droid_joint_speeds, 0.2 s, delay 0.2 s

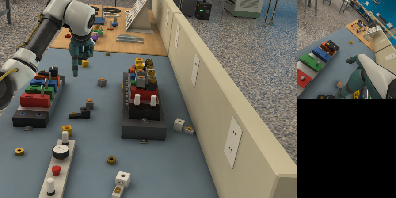R joints 30 40 108 69 -99 -24, 486 -321 155, -2 1 -100, 66 75 -1, 96, tips 15 -12 123, 24 102 126, 6 106 125, -10 40 66, -21 39 59. Torso joints 355. Base. Camera -162 -1162 564, 70 56 -44, 65 -75 10

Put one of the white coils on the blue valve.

[0.01, -0.02, 0.01, -0.02, -0.02, 0.01, 0.00, 0.000, 0.000, 0.000, 0.000, 0.000, 0.000, 0.000, 0.000, 0.000, 0.000, 0.000, 0.000, 0.000, 0.000, 0.000, 0.000, -0.034, -0.196, 0.08]
